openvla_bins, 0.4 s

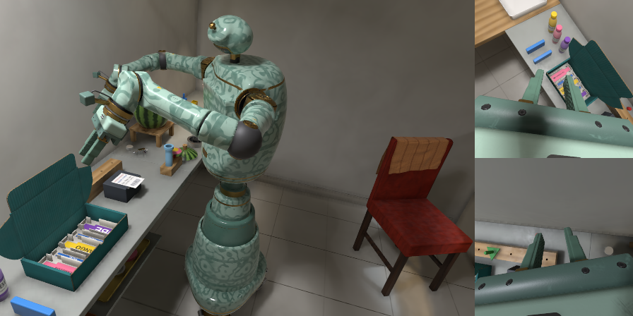R -626 -216 1428, -64 68 36, -4 -50 86, 34. L -374 -6 789, -61 78 10, -49 -48 73, 34. Base. Camera 888, 10 -86 -50

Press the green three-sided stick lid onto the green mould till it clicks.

128 128 128 128 128 128 80 128 128 128 128 128 128 80 127 127 166
